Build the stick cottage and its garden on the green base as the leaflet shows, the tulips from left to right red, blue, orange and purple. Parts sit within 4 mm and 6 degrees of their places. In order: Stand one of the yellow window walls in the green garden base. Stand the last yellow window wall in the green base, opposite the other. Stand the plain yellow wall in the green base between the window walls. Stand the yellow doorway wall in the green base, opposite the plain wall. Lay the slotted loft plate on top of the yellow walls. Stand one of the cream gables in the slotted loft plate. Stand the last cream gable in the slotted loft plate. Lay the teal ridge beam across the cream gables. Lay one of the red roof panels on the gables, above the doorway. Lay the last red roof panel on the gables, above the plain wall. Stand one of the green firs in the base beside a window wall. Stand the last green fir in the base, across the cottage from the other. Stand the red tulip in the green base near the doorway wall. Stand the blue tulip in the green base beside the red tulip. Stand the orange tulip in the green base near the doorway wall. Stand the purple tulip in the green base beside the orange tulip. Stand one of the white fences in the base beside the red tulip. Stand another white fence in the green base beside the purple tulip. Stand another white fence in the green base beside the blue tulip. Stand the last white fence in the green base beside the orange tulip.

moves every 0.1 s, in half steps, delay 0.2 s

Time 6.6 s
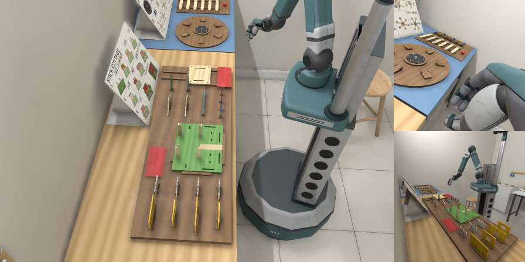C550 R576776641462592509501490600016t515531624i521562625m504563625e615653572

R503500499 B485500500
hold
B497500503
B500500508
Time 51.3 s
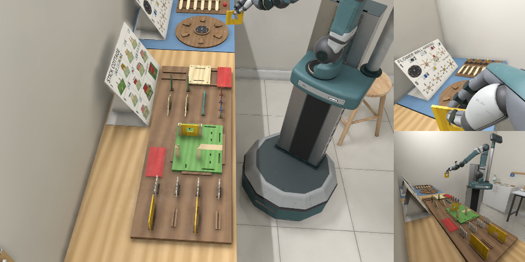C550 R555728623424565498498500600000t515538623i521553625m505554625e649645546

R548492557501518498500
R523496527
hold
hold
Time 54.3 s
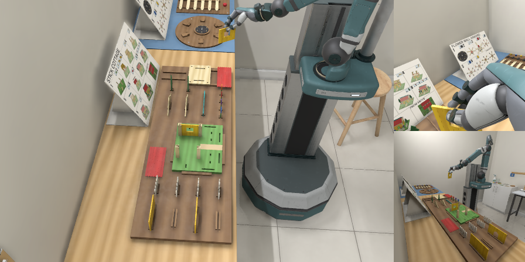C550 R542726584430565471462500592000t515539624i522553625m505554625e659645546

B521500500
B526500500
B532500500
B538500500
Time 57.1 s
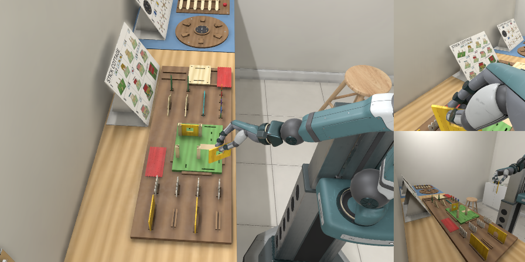C550 R527726420430565472462500593000t515539624i522553625m505554625e644645381

B547500499
B542500499
B537500500
B532500500
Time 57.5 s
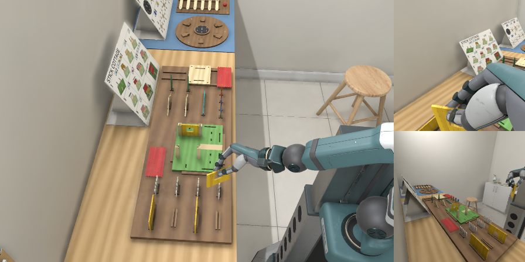C550 R525726398430565472463500593000t515539624i522553625m505554625e642645359

B525500500
B519500500
B514500500
B508500500
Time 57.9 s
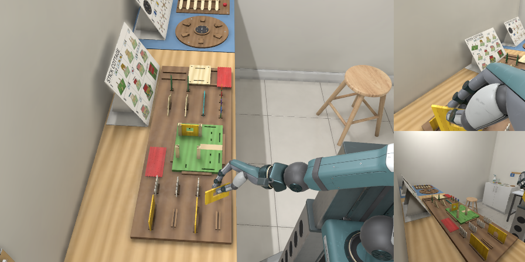C550 R524726385430565472463500593000t515539624i522553625m505554625e641645345

Rt502509496i499495498
hold
hold
hold
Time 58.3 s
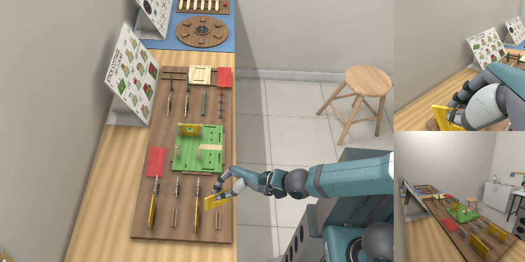C550 R524726381430565472463500593000t515539624i522553625m505554625e641645342

hold
B501500493
B502500480
R500500500 B503500464
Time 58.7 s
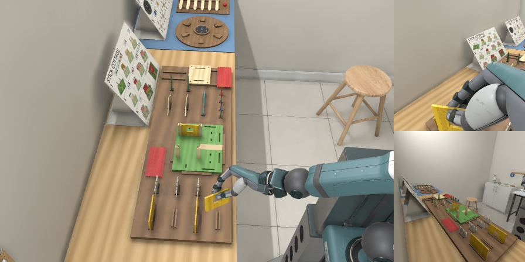C550 R524726381430565472463500593000t516539623i521553625m505553624e641645342

B505500450
R501500503 B506500439
B507500430
Rt500508498i499493498 B507500426
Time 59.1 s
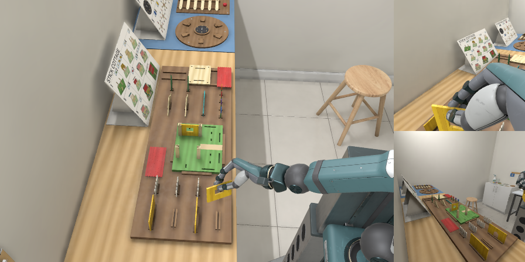C550 R526726390427565478471500596000t516539623i521553625m505553624e639645340

B507499425
R500500500500500500500 B507500428
Rt501510497i500493497 B507500434
B506500444
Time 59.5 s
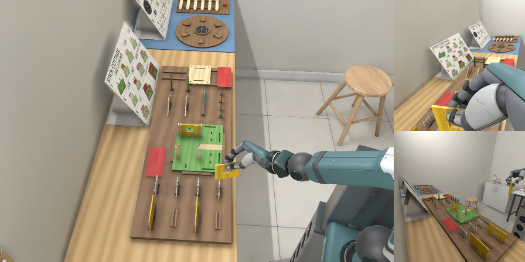C550 R534726409424565494492500600000t515538624i521553626m505553624e634645337

B504500456
B503500471
R500500500 B501500487
hold
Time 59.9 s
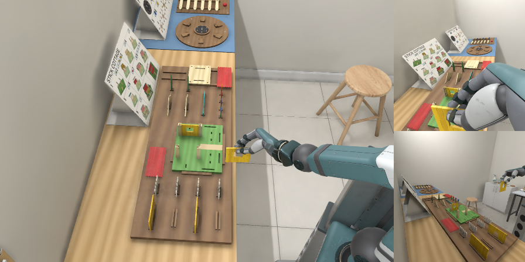C550 R543726422424565507508500600000t515538624i522553625m505553624e629645334

hold
R500500500
hold
hold
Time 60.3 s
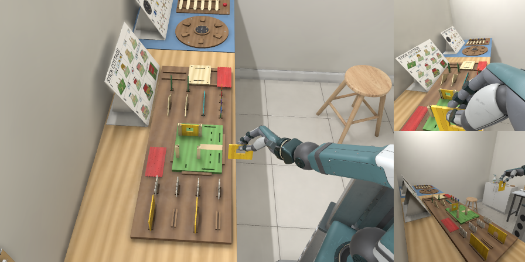C550 R544726424425565508511500599000t515538624i522553625m505553624e629645334

hold
R476530525
R452560550500498500500
R439578565
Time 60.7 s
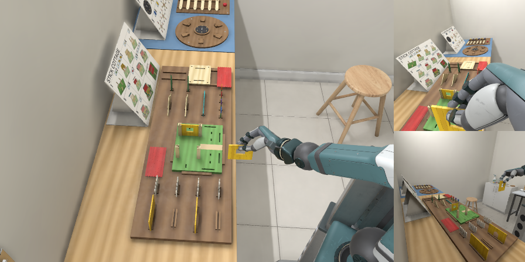C550 R544726424424565508510500599000t515538624i522553625m505553624e629645334

R441576562
R445574557
R444574561
R442576564502500501500
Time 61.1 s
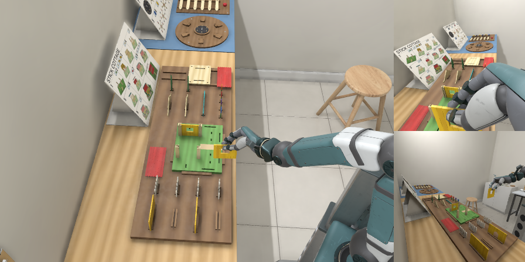C550 R532742436425565507509500600000t515538624i522553625m505553624e613646354

R446570558
R466544535
R488516514500500500500
hold
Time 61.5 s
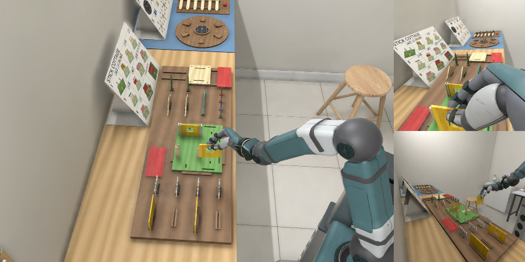C550 R520757448424565506509500600000t515538624i522553625m505553624e597655373

hold
hold
hold
B500500504
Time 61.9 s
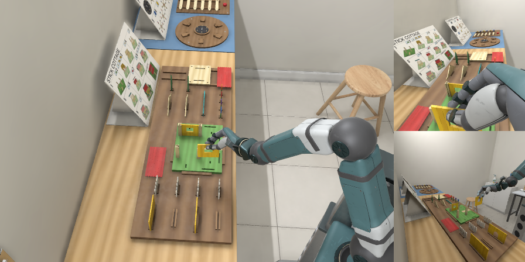C550 R520758449424565507509500600000t515538624i522553625m505553624e595657375

B500500516
B500500534
R498500499 B500500550
B500500561
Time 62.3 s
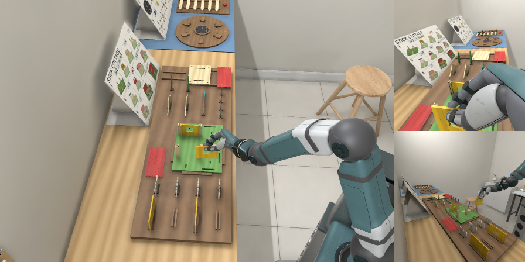C550 R518758447424565505507500600000t515538624i522553625m505553624e594657374

R498500499 B500500568
B500500569
B500500564
B500500554
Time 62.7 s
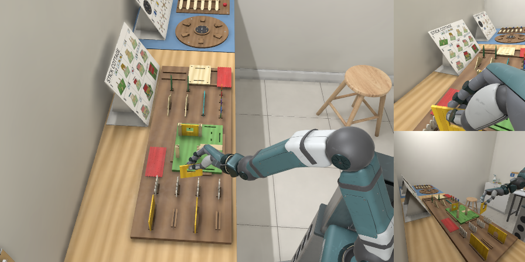C550 R502758424425565491488500599000t515538624i522553625m505553624e592657368

B500500540
R500498500 B500500523
R502498501
hold
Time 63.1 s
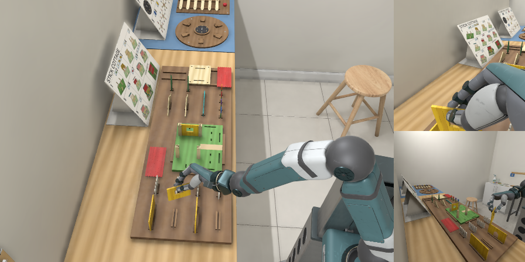C550 R494758405427565480474500597000t515538624i522553625m505553624e590657361

hold
R500500500
hold
hold
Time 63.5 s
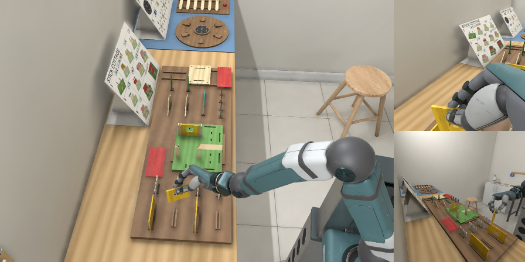C550 R494757404427565480473500596000t515538624i522553625m505553624e590657361

hold
B500500499
B500500491
B501500476
R502500501 B502500458
R502500501 B503500444
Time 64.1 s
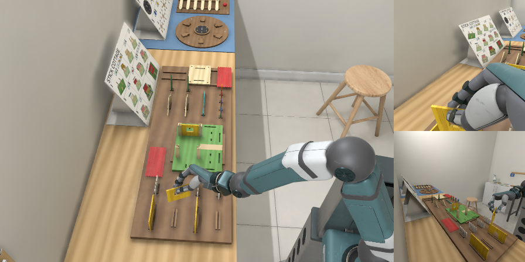C550 R494757405427565480474500596000t515538624i522553625m505553624e590657361

B503500435
R501500503 B503500431
B503500431
B503500436
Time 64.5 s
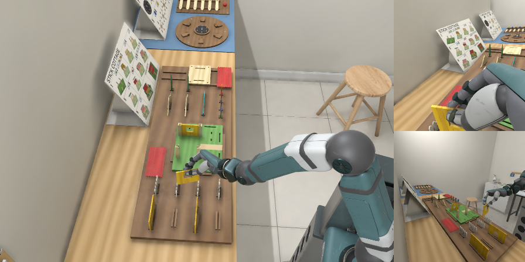C550 R503757424425565492489500599000t515538624i522553625m505553624e591657366

B503500447
R498498499 B502500462
B501500480
hold
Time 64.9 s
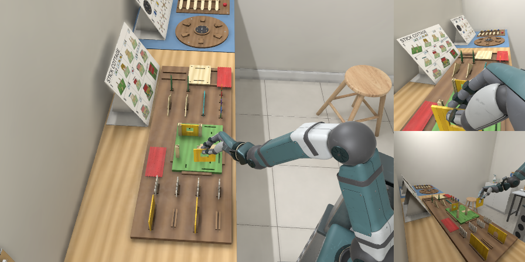C550 R518757446424565506507500600000t515538624i522553625m505553624e594657372

R501500498
hold
hold
hold
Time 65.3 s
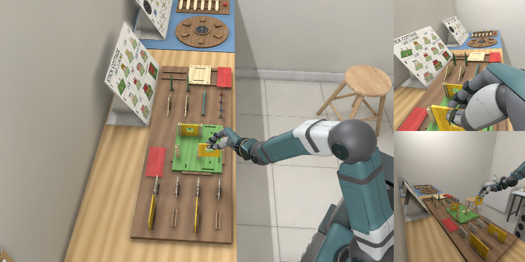C550 R521757449425565508511500599000t515538624i522553625m505553624e594657373

R499500502
R490502510
R473508530502500504500
R450516556504500505500
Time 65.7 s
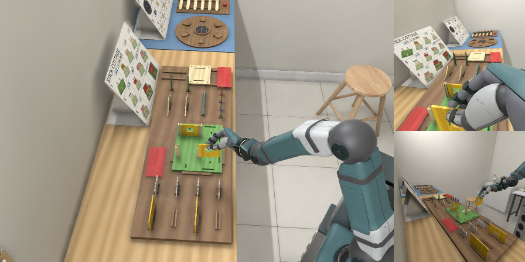C550 R521757449425565508511500599000t515538624i522553625m505553624e594657373

R435524574504500508500
R430528578504502508500
R440530568504502508500
R459524550505500506500
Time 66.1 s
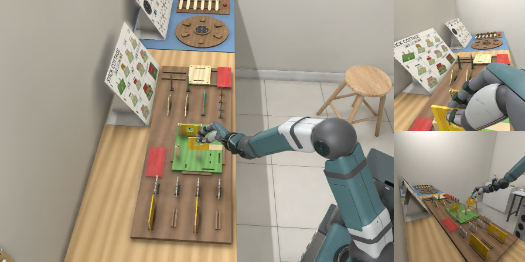C550 R510761461422562510511498599000t515538624i522553625m505553624e588664381

R479514527
R497504512
R502500504
hold
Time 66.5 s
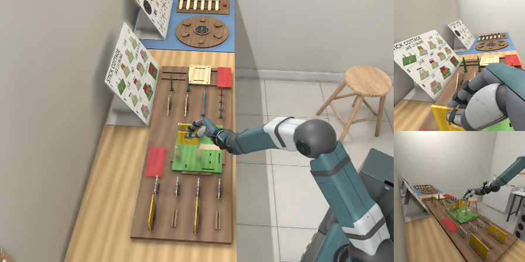C550 R502765470420559511511496599000t515538624i522553625m505553624e581674388

R500500500
R500502500
R500506500499500502500
R499508502
R499510502
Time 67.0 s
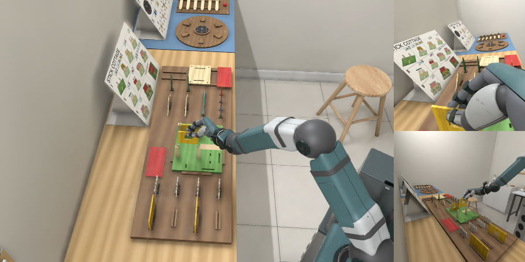C550 R502765470420559511511496599000t515538624i522553625m505553624e581674389

R502508501500500500500
hold
R500502500
hold
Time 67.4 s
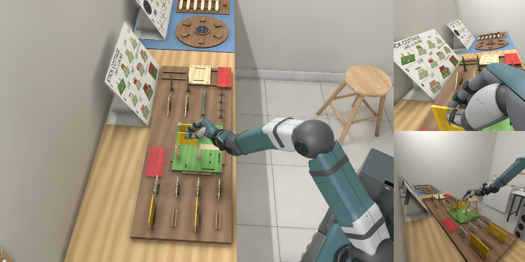C550 R502767470420559512512496599000t515538624i522553625m505553624e580675389

hold
R501508498i499494498m500497499
R501514496
R499516497498500499500
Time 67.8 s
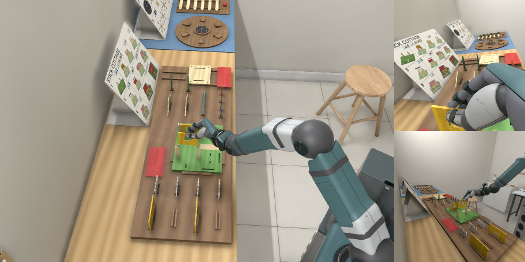C550 R502767470420559512512496599000t515538624i522553625m505553624e580675390

R498512499
R500508500
R503506499
R503508499
